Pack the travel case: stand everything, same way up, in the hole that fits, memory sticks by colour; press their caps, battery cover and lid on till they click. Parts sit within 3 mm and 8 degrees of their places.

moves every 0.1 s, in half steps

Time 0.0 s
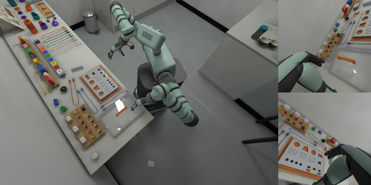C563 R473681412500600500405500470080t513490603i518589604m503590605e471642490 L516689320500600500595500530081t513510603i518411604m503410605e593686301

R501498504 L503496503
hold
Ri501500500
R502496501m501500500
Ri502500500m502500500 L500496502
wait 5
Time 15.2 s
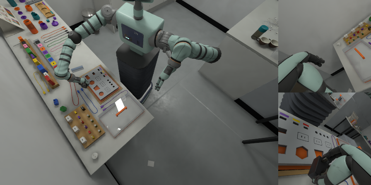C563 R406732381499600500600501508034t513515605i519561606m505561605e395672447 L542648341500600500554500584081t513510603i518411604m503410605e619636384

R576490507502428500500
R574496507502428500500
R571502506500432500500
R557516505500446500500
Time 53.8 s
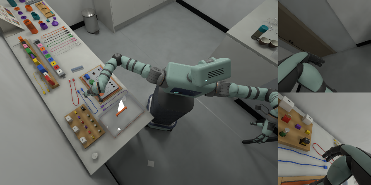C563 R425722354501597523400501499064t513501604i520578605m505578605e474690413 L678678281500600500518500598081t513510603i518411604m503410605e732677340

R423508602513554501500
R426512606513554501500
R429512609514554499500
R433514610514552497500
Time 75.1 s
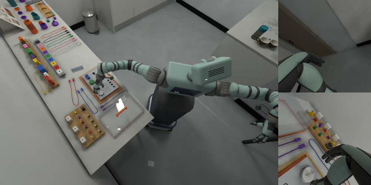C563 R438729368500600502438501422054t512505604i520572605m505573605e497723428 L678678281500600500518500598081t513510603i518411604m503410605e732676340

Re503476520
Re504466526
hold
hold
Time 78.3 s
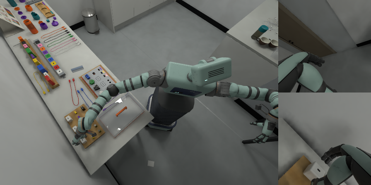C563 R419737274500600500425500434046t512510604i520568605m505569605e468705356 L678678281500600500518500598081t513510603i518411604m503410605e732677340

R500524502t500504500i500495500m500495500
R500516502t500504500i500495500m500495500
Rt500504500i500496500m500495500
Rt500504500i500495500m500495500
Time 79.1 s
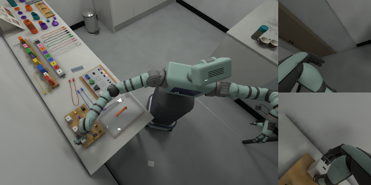C563 R419742274500600500425500433026t513518605i520557605m505557605e469707356 L678678281500600500518500598081t513510603i518411604m503410605e732677340

Rt500499500i500496500m500499500
Rt500504499i500499500m500498499
Rt501511498i499497499m500496498
Rt502518496i499495498m500493497
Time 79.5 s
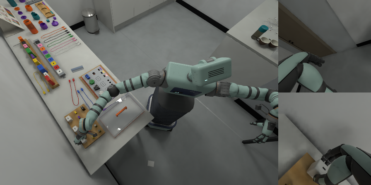C563 R419742274500600500425500433025t512518604i520556605m505556605e469707356 L678678281500600500518500598081t513510603i518411604m503410605e732677340

R502494501t502520494i499492497m500491496
R503474503t502525491i498488496m499488495
R504452507t502525491
R509440531t502526491i498487496m499486494
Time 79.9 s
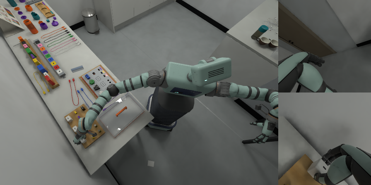C563 R419737275500600500425500433022t513521604i520556605m505556605e468705357 L678678281500600500518500598081t513510603i518411604m503410605e732677340

R517438562
R526446593
R532458612
R538470618e503484618
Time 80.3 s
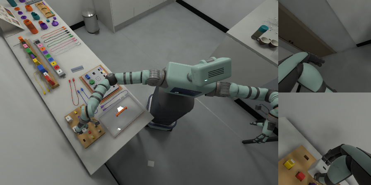C563 R424726293500600499425499433022t513521604i520556605m504555605e465697378 L678678281500600500518500598081t513510603i518411604m503410605e732677340

R539476620e517520609
R537482623e526534603
R536486625e536538602
R534490628
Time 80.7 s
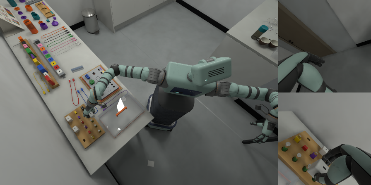C563 R432723319500600499426499433022t513521604i520556605m504555605e471704402 L678678281500600500518500598081t513510603i518411604m503410605e732677340

R536490627502502500500
R536496627
R536500627e570532586
R536506625e578532578
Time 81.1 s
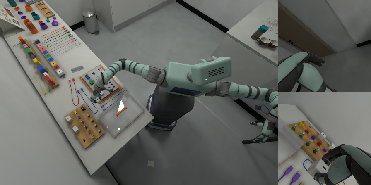C563 R440722346499600499425499434022t513521604i520556605m504555605e485712422 L678678281500600500518500598081t513510603i518411604m503410605e732676340

R536512625e590532575
R535522623e597536563
R533534615e600542548
R524544585e582544524
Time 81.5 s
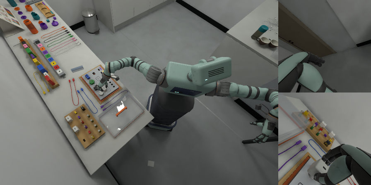C563 R448727372499600499425499434022t513521604i520556605m504555605e506721436 L678678281500600500518500598081t513510603i518411604m503410605e732676339

R514548550
R505530523
R502510508t501526491m500487495
R500500502502500500500
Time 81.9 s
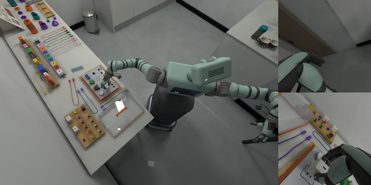C563 R450734378500600499425499434022t513521604i520556605m505555605e514727436 L678678281500600500518500598081t513510603i518411604m503410605e732676339

hold
R500498502
R499504502
R499512502
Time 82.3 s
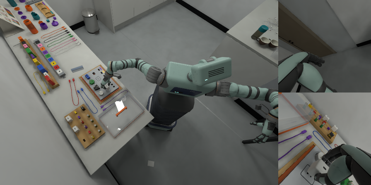C563 R450735378500600500425500434022t512521604i520556605m505556605e514727436 L678678281500600500518500598081t513510603i518411604m503410605e732676339

R499514502
R499512502
R500512500
R500512502
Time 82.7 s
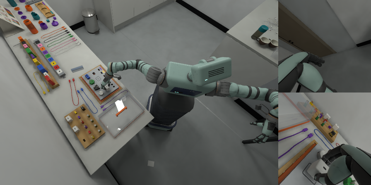C563 R450738378500600500425500434022t512521604i520556605m505556605e516729435 L678678281500600500518500598081t513510603i518411604m503410605e732676339

R500512502
R500510502
R500506502
hold
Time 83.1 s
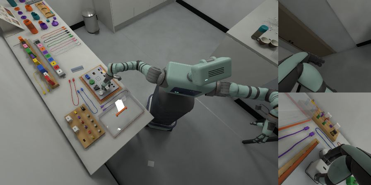C563 R450741378500600500425500434022t512521604i520556605m505556605e517731434 L678678281500600500518500598081t513510603i518411604m503410605e732676339

hold
Rt502520494i499490497m500490496
R499496502t500507499i500497500m500496499e499504496
Rt500499500i500501500m500501500
R501494504t500499500i500501500
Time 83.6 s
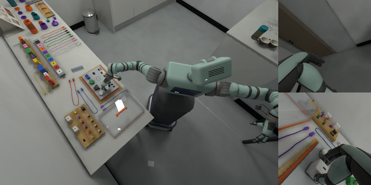C563 R450741378500600500425500434024t512519605i520556605m505556606e517732433 L678678281500600500518500598081t513510603i518411604m503410605e732676340

R503494503t500499500i500502500m500502500
Rt500498500i500502500m500502500
R500494502t500495500i500506500m500506500
R500490502t501490500i500511500m500511500
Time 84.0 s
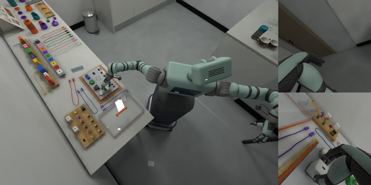C563 R450740379500600500425500434030t512517605i520560605m505560606e517731434 L678678281500600500518500598081t513510603i518411604m503410605e732676340

R500474498t501489500i500514500m500513500
R494456491i500509500
R482450467e445460501
R468452442i500501500e424464481
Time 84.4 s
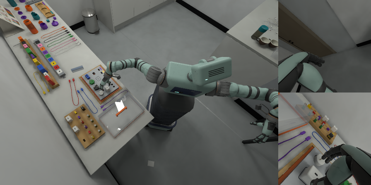C563 R448732375500600500425500434053t513507605i520572605m505572606e510724435 L678678281500600500518500598081t513510603i518411604m503410605e732676339

R454462416e409464462
R444474400e404468442
R440482395e407472427
R439488391e417480417
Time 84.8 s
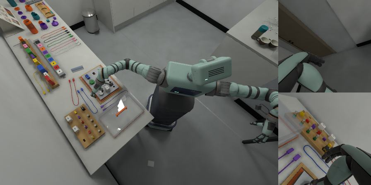C563 R436726355501600501425501434054t513506605i520572605m505572606e489717424 L678678281500600500518500598081t513510603i518411604m503410605e732676340

R439494391e426480411
R441496391e435476408
R441500391e445478404
R439502391499500502500e454478400
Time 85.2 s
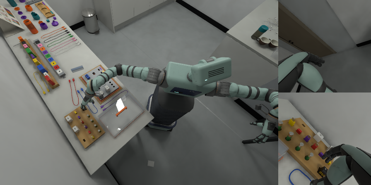C563 R423726330501600501425501434054t513506605i520572605m505573606e474711404 L678678281500600500518500598081t513510603i518411604m503410605e732676339

R440508393e461476394
R442510392e468474388
R442514392e478480382
R443518398e492490377
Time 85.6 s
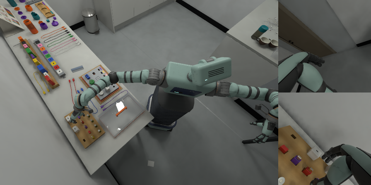C563 R409729306501600501425502434054t513506605i520572605m505573606e467705379 L678678281500600500518500598081t513510603i518411604m503410605e732677340

R456524420e500496395
R473526445
R488518474
R500506492
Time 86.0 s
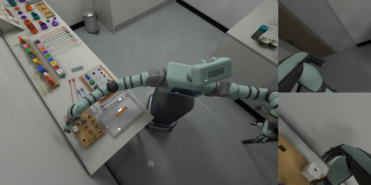C563 R402734294501600501425501434054t513506605i520572605m505573606e467704363 L678678281500600500518500598081t513510603i518411604m503410605e732677340

hold
hold
hold
hold
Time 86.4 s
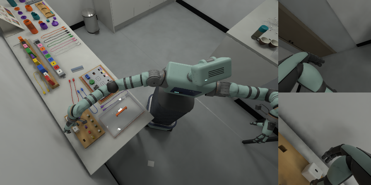C563 R402734293500600500425500434054t513506605i520572605m505573606e467705363 L678678281500600500518500598081t513510603i518411604m503410605e732676340

R502506501500494500500t500505500i500495500m500495500
R502514501500488500500
R502522501500490500500t500505500i500495500m500495500
R502526501t500504500i500495500m500494500
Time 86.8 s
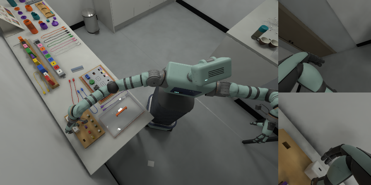C563 R402739293500600501429500429044t513510605i520567605m505568606e467706363 L678678281500600500518500598081t513510603i518411604m503410605e732676340

R500522502t500504500i500495500m500494500
R500514502t500504500i500495500m500494500
Rt500504500i500495500m500494500
Rt500504500i500495500m500494500
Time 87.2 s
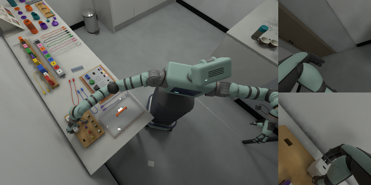C563 R402742293500600501429500429033t513515605i520561605m505560606e468708363 L678678281500600500518500598081t513510603i518411604m503410605e732676340

Rt500504500i500495500m500494500
Rt500504500i500495500m500494500
Rt500505500i500495500m500494499
Rt499500500i500495500m500499499
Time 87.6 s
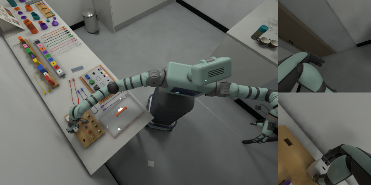C563 R402742293500600501429500429025t513517605i520556606m505555606e468708363 L678678281500600500518500598081t513510603i518411604m503410605e732676340

Rt500504499i500498499m500497498
Rt501511498i499496499m500495498
Rt502518496i499494498m500492497
Rt502518495i499493498m500492497
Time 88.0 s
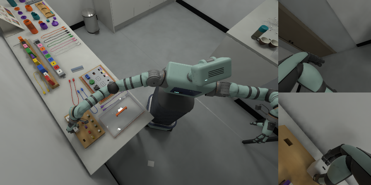C563 R402742293500600501429500429023t513519605i520555605m505554605e468708363 L678678281500600500518500598081t513510603i518411604m503410605e732676340

Ri499491498m500491497
hold
R502496501t501517496m499490497
R504496501
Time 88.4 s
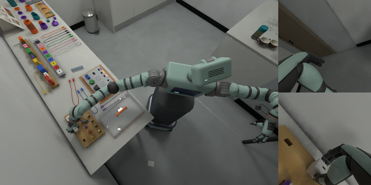C563 R402742293500600501429500429023t513519604i520555606m505554606e468708363 L678678281500600500518500598081t513510603i518411604m503410605e732676340

hold
hold
hold
R503474503t502525492i498488496m500487495
R504450507t503527491i498487495m500486494
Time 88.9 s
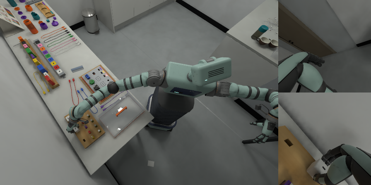C563 R402740293500600501429500429023t513519604i520555606m505554606e468707363 L678678281500600500518500598081t513510603i518411604m503410605e732677340

R507432523
R517428545t503527490
R528438576
R536452602500502498500e502498606
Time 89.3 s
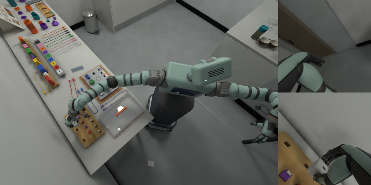C563 R406727303499600500429500429022t513519604i520555605m506554606e466702375 L678678281500600500518500598081t513510603i518411604m503410605e732677340

R540466616e513514610
R541476622e523524606
R543482621502502500500
R543486621
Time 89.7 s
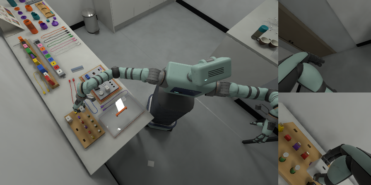C563 R415721328499600500428499430022t513519604i520555605m506554606e471708399 L678678281500600500518500598081t513510603i518411604m503410605e732676340

R541492622501502498500
R541496624500502498500
R543498623500502498500e560528582
R543502623501504498500e564528573
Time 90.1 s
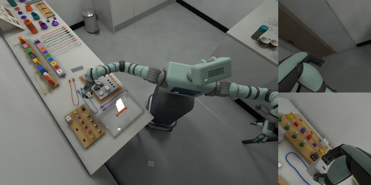C563 R424721354499600499427499431022t513519604i520555605m506554606e483714418 L678678281500600500518500598081t513510603i518411604m503410605e732676339

R541510624
R541516622
R541526620501502498500e580530553
R538536610e581538538
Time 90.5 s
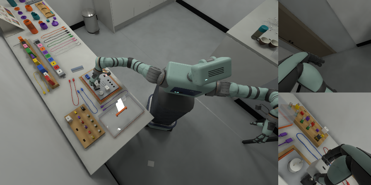C563 R433725380500600500426500433022t513519604i520555605m506554606e499720431 L678678281500600500518500598081t513510603i518411604m503410605e732676339

R529546579500502500500e566540517
R517548547e546538502
R507532521e522522497
R502510508501500498500e504506499
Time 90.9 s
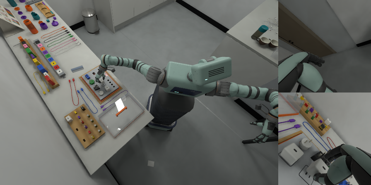C563 R437734392499600499425499433022t513519604i520555605m506554606e510728433 L678678281500600500518500598081t513510603i518411604m503410605e732676339

Re498498500
hold
R500498500
R500504500503498503500
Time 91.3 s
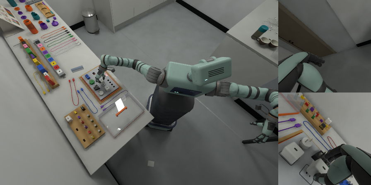C563 R437734392500600500425500433022t513519604i520555605m506554606e510728433 L678678281500600500518500598081t513510603i518411604m503410605e732676339

R501512498506496507500
R502514500504498507500
R500514502
R500512502
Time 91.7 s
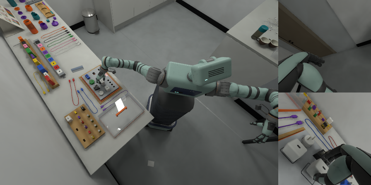C563 R437737392496600503427499432022t513519604i520555605m506554606e512731431 L678678281500600500518500598081t513510603i518411604m503410605e732676339

R500512502
R500512502
R500510502
R500504500
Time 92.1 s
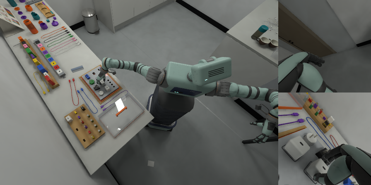C563 R437741392496600503426499432022t513519604i520555605m506554606e513733430 L678678281500600500518500598081t513510603i518411604m503410605e732676339

hold
hold
Rt503527491m498485493
hold
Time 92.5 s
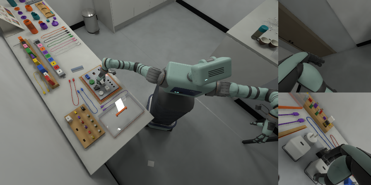C563 R437741392496600503426499432022t513519604i520555605m505554606e513734430 L678678281500600500518500598081t513510603i518411604m503410605e732676339

hold
R500498502
R499498502
hold
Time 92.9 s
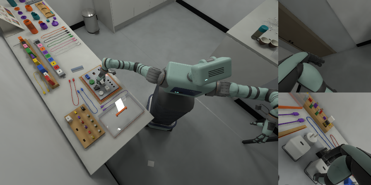C563 R437741392496600503426499432022t514519604i520555605m504553606e513733430 L678678281500600500518500598081t513510603i518411604m503410605e732676339

hold
Rt501521494i499490497m500490495
R500496502t500507499i500497499m500496499
R501496504t500499500i500501500m500501500
R503494503t500499500m500501500
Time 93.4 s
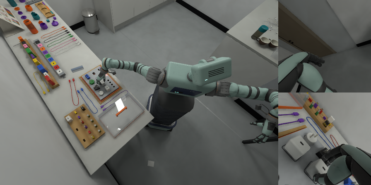C563 R437741392496600503427499432024t514518605i520556605m505554606e513733430 L678678281500600500518500598081t513510603i518411604m503410605e732676339

R503494503t500499500i500502500m500502500
R503494503t500498500i500502500m500502500
R501494504t500496499i500506500m500507499
R500490502t500492500i500511500m500512499
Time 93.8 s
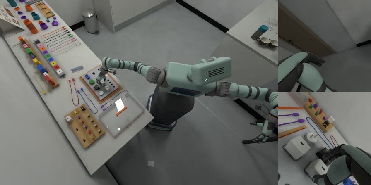C563 R438740392496600503426499432030t513515604i520559605m505558606e513733431 L678678281500600500518500598081t513510603i518411604m503410605e732676339

R500476498t500495500i500509500e489488505
R494460491t499497500e477476507
R482456467t499500500m501502500e459470499
R468460444500500498500e441470485
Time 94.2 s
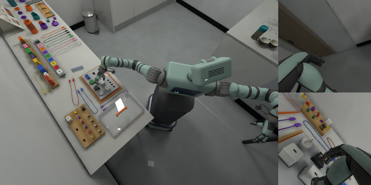C563 R436733389496600503426499432044t513511604i520567605m505568605e508728432 L678678281500600500518500598081t513510603i518411604m503410605e732676339

R456472420498500499500e429474467
R448480403498502499500e423478452
R445486398498502499500e424482440
R445490396e428484431
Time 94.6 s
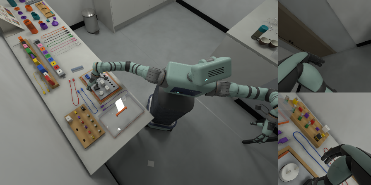C563 R425729369499600502426500433044t513511604i520567605m506568605e491723422 L678678281500600500518500598081t513510603i518411604m503410605e732676339

R444496394498502500500e435486423
R445502396498502499500e442486419
R447508397
R450514403496500501500
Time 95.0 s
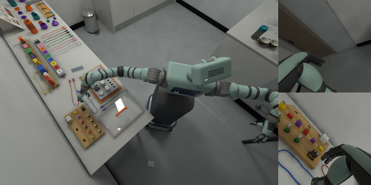C563 R412730346501600501425501434044t513511604i520567605m506568605e477718405 L678678281500600500518500598081t513510603i518411604m503410605e732676340

R462522425
R474526453
R489516478
hold
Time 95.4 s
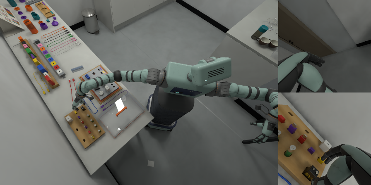C563 R406735334500600500425500434044t513511604i520567605m506568605e474718395 L678678281500600500518500598081t513510603i518411604m503410605e732676340

hold
R502498501500500500500
R500500502t500503500i500497500m500497500
R502506501t500506500i500495500m500495500
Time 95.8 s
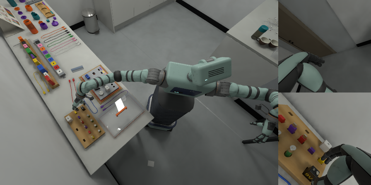C563 R406735334500600500425500434043t513511604i520567605m506568605e474718395 L678678281500600500518500598081t513510603i518411604m503410605e732676340

R504514501i500495500m500495500
R503522503500498500500t500505500i500495500m500495500
R501526504t500504500i500495500m500495500
R502522501t500504500i500495500m500495500
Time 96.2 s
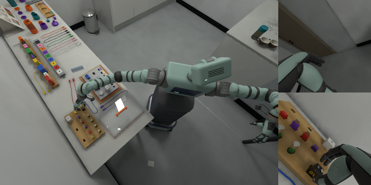C563 R406740334500600500426500433031t513517605i520561605m506561605e475721395 L678678281500600500518500598081t513510603i518411604m503410605e732676340

R502514500t500504500i500495500m500495500
Rt500504500i500495500m500495500
R500500502t500504500i500495500m500495500
Rt500505500i500495500m500495500
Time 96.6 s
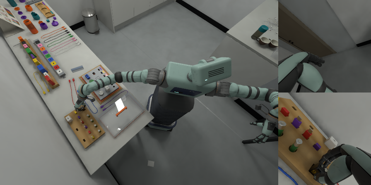C563 R406743334500600500426500433021t513522605i520555605m506555605e476722395 L678678281500600500518500598081t513510603i518411604m503410605e732676340

Rt500505500i500494500m500495500
Rt500505500i500494500m500495500
R502496501t500501500i500499500m500499500
Rt500506498i499498499m500498499
